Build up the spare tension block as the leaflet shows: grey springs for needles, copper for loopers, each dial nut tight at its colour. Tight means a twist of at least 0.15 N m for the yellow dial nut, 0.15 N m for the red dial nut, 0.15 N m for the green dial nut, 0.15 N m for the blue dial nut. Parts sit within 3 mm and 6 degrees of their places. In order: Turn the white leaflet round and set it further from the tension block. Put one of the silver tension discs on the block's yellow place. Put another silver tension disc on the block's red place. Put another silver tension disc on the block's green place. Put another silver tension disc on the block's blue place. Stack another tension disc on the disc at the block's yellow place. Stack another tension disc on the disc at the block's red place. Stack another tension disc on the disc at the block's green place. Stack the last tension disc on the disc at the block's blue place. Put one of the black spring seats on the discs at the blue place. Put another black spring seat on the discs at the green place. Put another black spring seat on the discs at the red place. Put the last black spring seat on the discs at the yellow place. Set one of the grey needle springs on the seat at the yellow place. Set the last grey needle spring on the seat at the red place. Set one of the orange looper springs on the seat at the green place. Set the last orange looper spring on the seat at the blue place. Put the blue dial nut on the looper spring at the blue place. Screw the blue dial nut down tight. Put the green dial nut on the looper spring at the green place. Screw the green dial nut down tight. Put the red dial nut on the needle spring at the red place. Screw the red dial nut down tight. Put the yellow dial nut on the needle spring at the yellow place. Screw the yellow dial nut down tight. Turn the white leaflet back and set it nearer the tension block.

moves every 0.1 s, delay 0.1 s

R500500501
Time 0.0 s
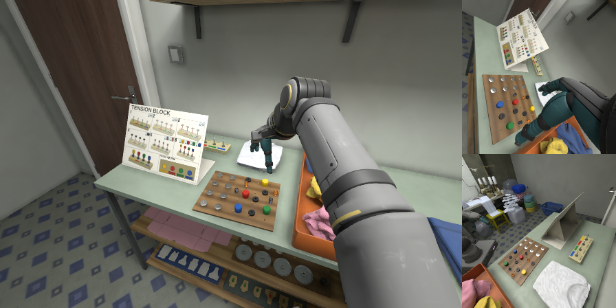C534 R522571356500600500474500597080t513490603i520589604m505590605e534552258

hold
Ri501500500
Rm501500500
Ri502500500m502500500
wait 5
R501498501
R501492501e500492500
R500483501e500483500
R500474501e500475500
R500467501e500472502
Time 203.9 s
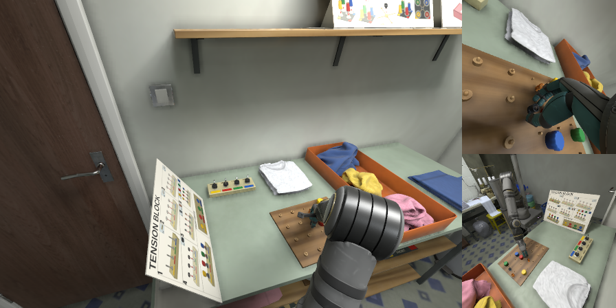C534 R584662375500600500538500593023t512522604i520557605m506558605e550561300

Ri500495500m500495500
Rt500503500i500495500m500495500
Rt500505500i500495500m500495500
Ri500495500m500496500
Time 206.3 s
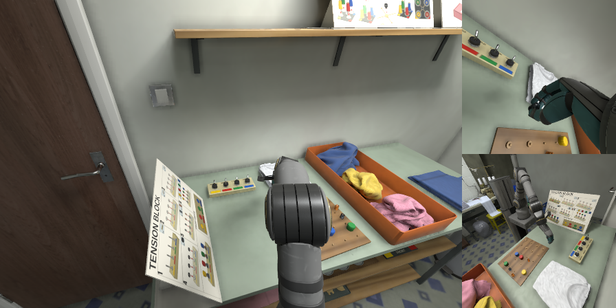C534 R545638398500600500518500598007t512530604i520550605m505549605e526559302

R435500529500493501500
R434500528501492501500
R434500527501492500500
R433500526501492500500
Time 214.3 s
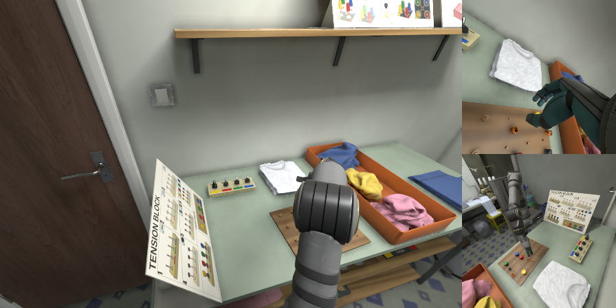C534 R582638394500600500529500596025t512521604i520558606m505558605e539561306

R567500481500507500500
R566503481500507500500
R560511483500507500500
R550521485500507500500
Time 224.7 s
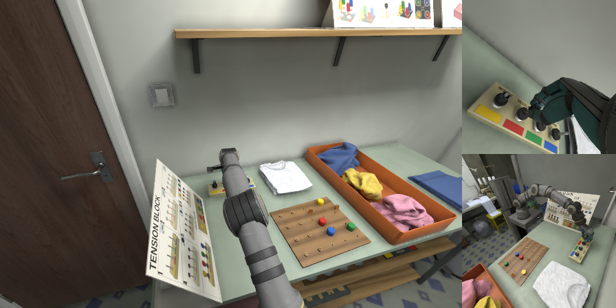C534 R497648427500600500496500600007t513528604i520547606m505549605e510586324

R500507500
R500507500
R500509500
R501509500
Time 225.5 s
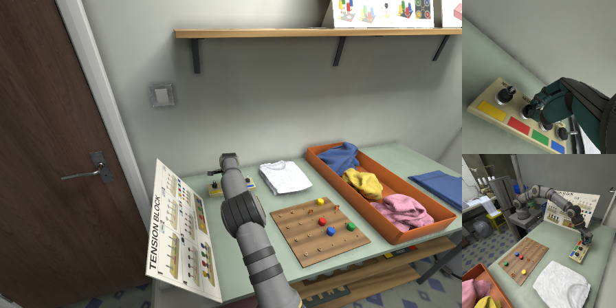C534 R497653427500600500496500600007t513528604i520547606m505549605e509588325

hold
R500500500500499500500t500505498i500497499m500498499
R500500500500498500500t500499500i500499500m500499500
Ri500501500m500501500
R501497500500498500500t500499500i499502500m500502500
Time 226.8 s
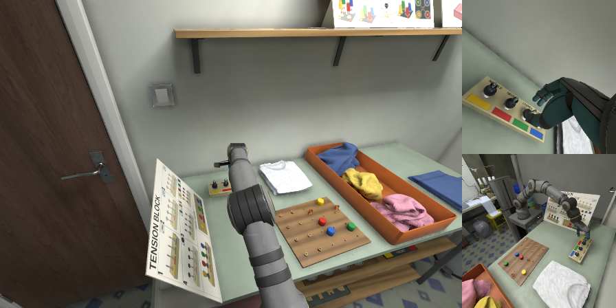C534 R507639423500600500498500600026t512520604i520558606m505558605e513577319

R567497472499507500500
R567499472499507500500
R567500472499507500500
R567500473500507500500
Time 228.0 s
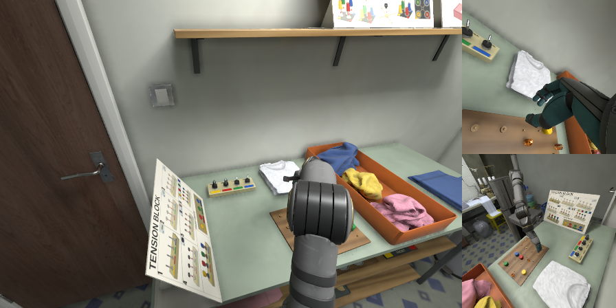C534 R572638395500600500521500598026t512520604i520559606m505559605e537560304

R537529485500505500500
R524533491500504500500
R512531495
R506525498
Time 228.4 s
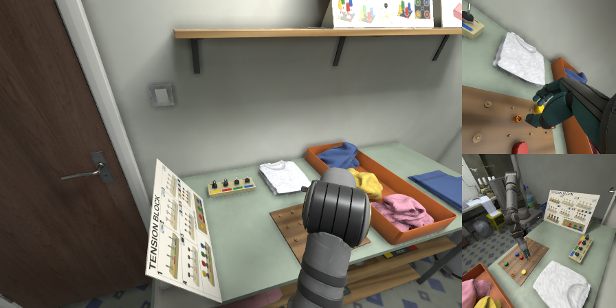C534 R586646389500600500527500596026t512520604i520559606m505559605e544562305

R502516499
hold
hold
hold
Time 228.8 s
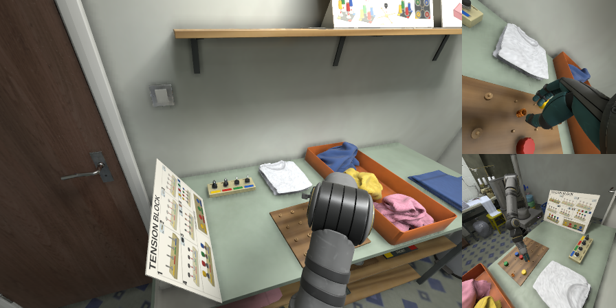C534 R587652388500600500528500596026t512520604i520559606m505559605e546564307

hold
hold
hold
R499501501
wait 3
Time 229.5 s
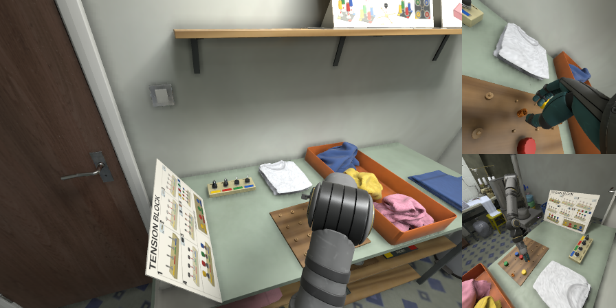C534 R587653388500600500528500596026t512520604i520559606m505559605e546564307

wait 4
R499509500
R498517501
R498524501
R499523501
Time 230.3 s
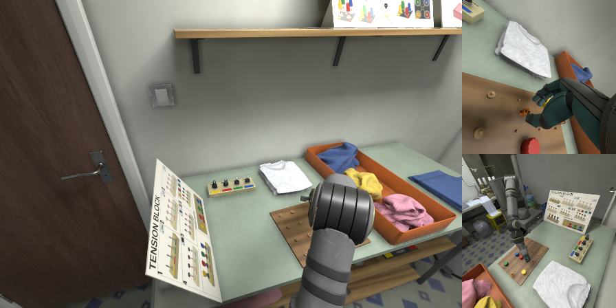C534 R587656389500600500528500596026t512520604i520559606m505559605e547565308

R500520500
R500515500
R500510500
hold
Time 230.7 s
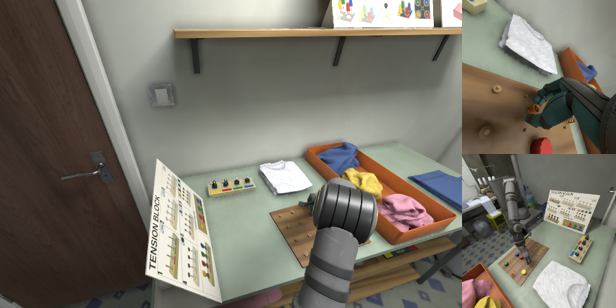C534 R586662389500600500528500596026t512520604i520559606m505559605e550567309

hold
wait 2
Rt500505500i500493500m500495500
hold
Rt500505500i500493499m500495500
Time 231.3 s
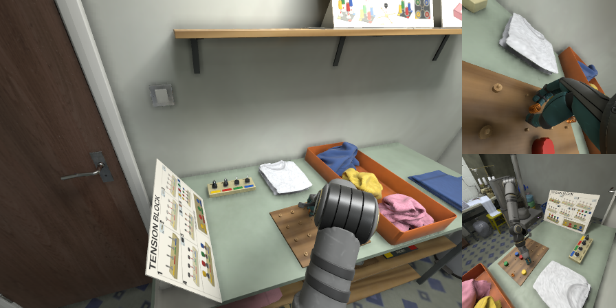C534 R587663389500600500528500596024t513521604i520557606m505558605e551568309

Rt500504500i500494499m500495500
Rt500504500m500495500
Rt500504500i500497500m500495500
hold
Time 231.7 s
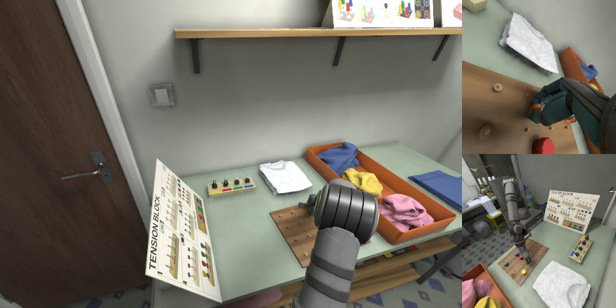C534 R587663389500600500528500596011t513526605i520549605m505551605e551568309

Rt500504499m500499499
Rt501508498i499497499m500497498
Rt501509497m500496498
R500497500i499496498
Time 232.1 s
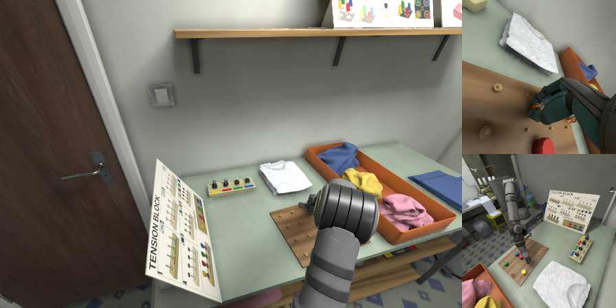C534 R587663389500600500528500596008t513528605i520548605m506550605e551567309

R500490500t501509497i499494498m499494498
R499481501e486493498
R499472501500499500500t500510497
R496463503500498500500m500495498
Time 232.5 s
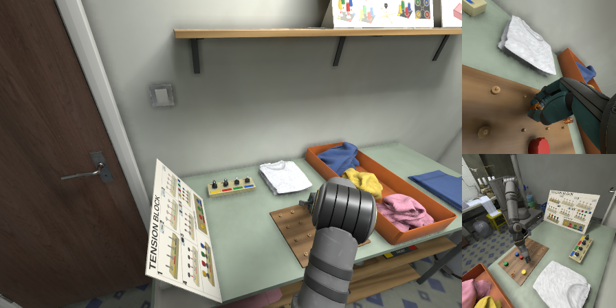C534 R586660389500600500528500596007t513528604i520548605m505549605e550567309

R491455505500496500500
R479453510499494500500
R466456517499492500500
R454465524499492500500
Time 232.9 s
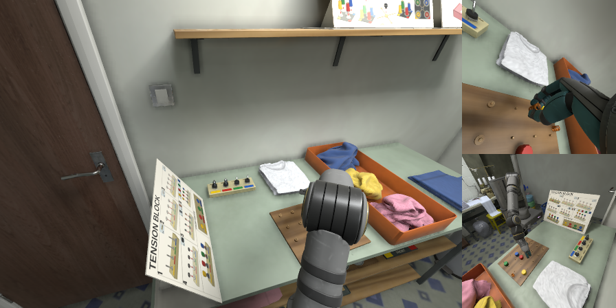C534 R583646391500600500523500597007t512528604i520547605m505549605e543563306

R445477529500491500500
R440487531500491500500
R438495532500491500500
R437498533500491500500
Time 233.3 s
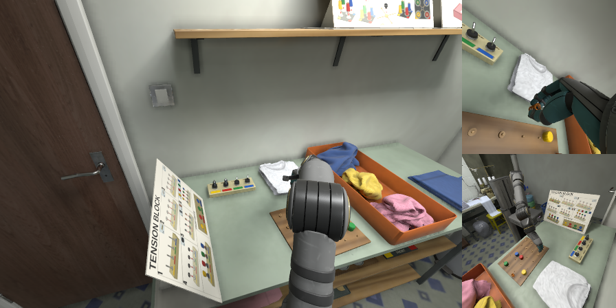C534 R565638400500600500513500599007t512528604i520547605m505549605e537562307

R436500533500491500500
R436500533500491500500
R436500533501491500500
R437500532501491500500
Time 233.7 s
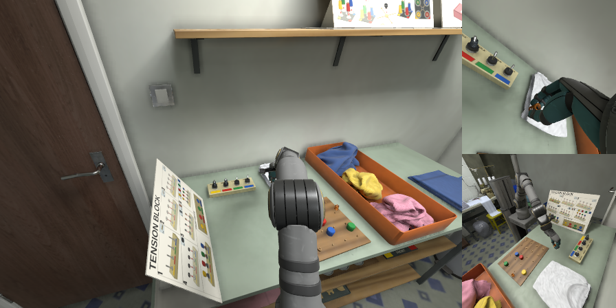C534 R545638411500600499503501600007t512528604i520547605m505549605e530565312

R437500532501491501500
R439500531500492501500
R443500530500492501500
R450502526500493500500
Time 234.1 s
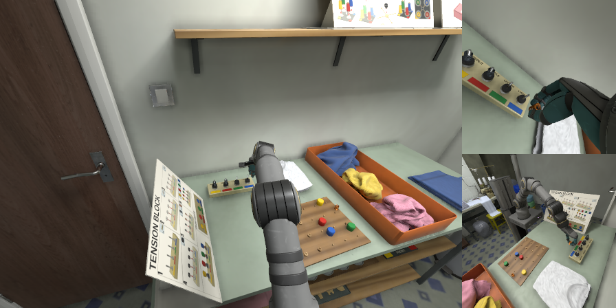C534 R524638422500600499494500600007t512528604i520547605m505549605e524573319

R458505521501494500500
R470510515501496500500
R482514509
R492514505
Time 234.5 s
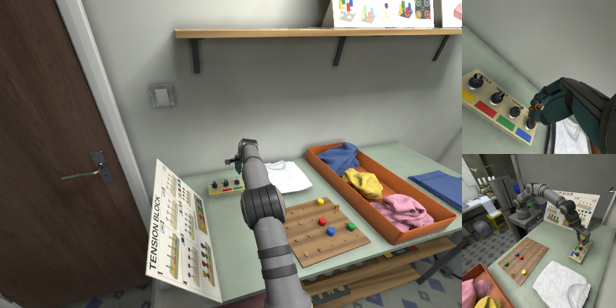C534 R511640429500600500487501599007t512528604i520547605m505549605e519582325

hold
hold
R500501500
hold
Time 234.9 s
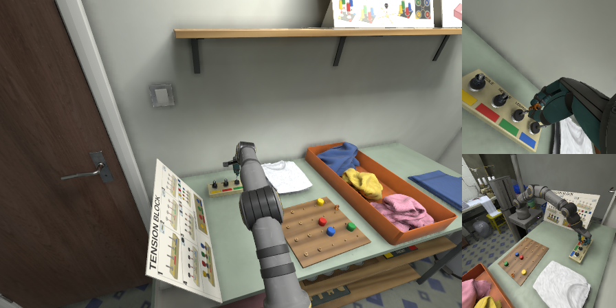C534 R510643430500600500487500599007t512528604i520547605m505549605e519585326

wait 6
R501499500
hold
hold
hold
hold
hold
R501501500
R500503500
R500505500
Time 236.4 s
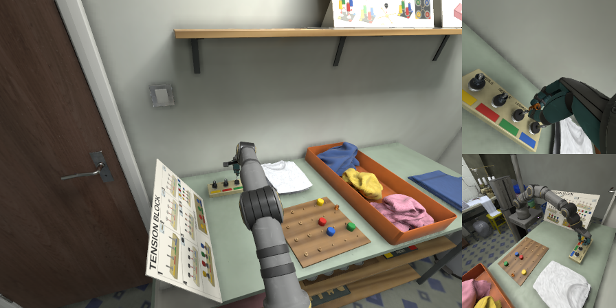C534 R510643430500600500487500599007t512528604i520547605m505549605e519585326

R500505500
R500505500
R501504500
R501504500
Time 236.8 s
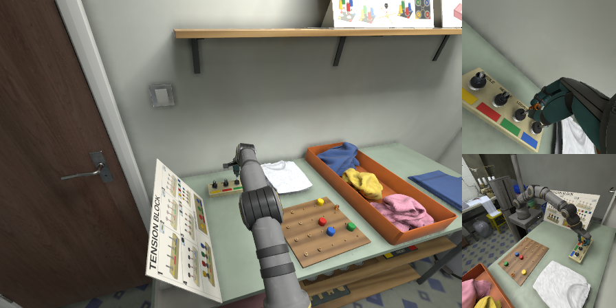C534 R510645430500600500487500599007t512528604i520547605m505549605e519585327

R501504500
R500505500
R500506500
R500508500
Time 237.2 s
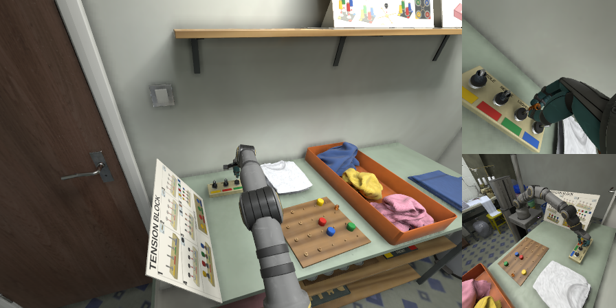C534 R510647430500600500487500599007t512528604i520547605m505549605e519585327

R500509500
R501509500
R501507500
R501507500
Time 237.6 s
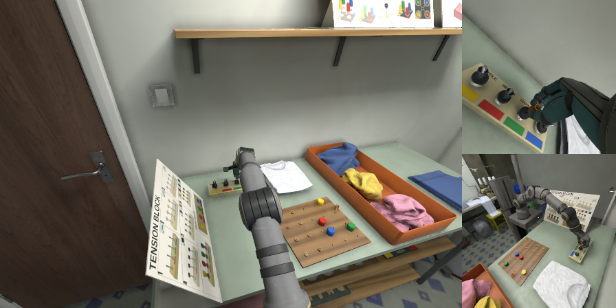C534 R510649430500600500487500599007t512528604i520547605m505549605e518586327

R500507500
R500509500
R500510500
R500508500
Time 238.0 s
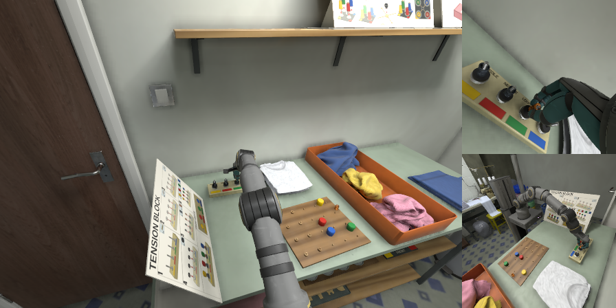C534 R510652430500600500487500599007t512528604i520547605m505549605e519587328

hold
hold
hold
R500499500500499500500t501508498m500496498
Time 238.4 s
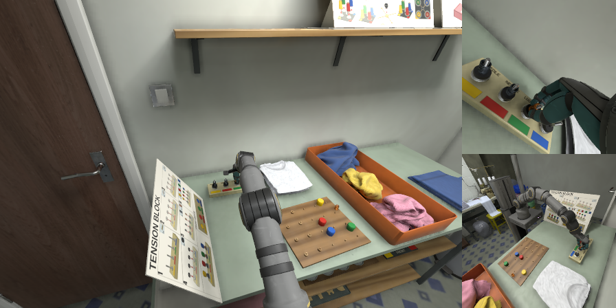C534 R510654430500600500487500599007t512528604i520547605m505549605e518588328

R500499500500498500500t500503499i500498499m500499499
Rt500499500i500501500m500501500
R501498500500498500500t500499500i500502500m500501500
R501487500t500499500i500502500m500502500
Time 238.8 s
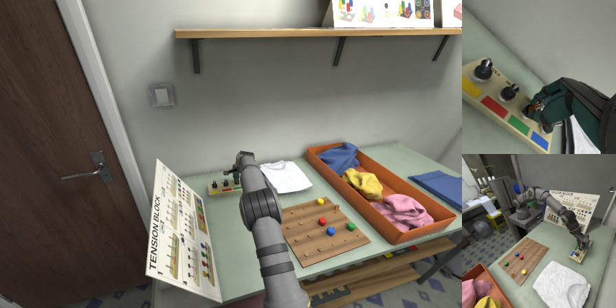C534 R510654430500600500485500599010t512527605i520548605m505550606e519588328

R503475499t500498500i500503500m500502500
R512464496500501500500t500494500i500507500m500506500
R524460492500502500500t500494500i500508500m500508500
R542466487500504500500m500506500
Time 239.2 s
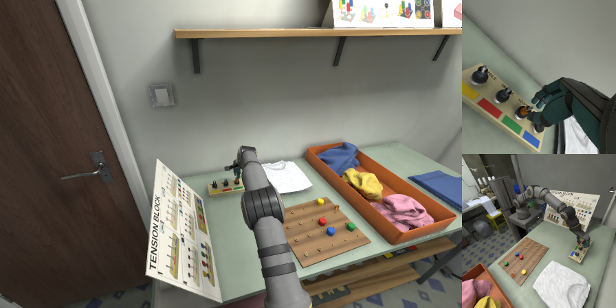C534 R511646429500600500485500599018t512523605i520553605m505554606e520585327

R556476482500505500500t501498500
R565487479500505500500i500502500e521474484
R569493477499505500500
R570497477499506500500
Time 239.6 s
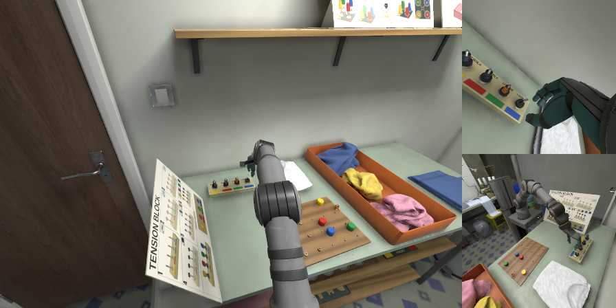C534 R529638423500600501490499599026t513520605i520558605m505559606e525576322

R571499477499506500500
R571500477500506500500
R571500477500506500500
R570500477500506500500
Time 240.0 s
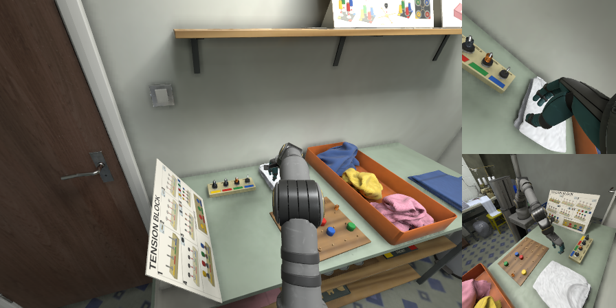C534 R552638416500600500497500600026t513520605i520559605m505559606e534570317

R570499478500505500500
R570500477500505500500
R570500478500505500500
R570500477499506500500
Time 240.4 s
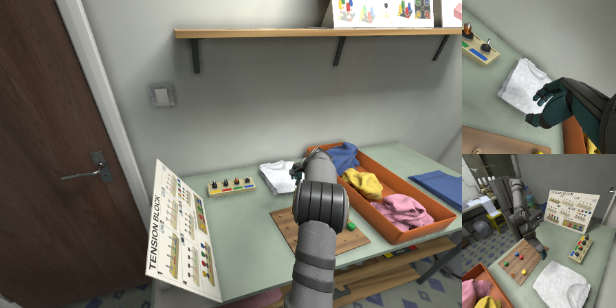C534 R575638408500600501503499600026t513520605i520559605m505559606e543569314

R571500477499506500500
R571500477500506500500
R570501477500506499500
R564509480500506499500
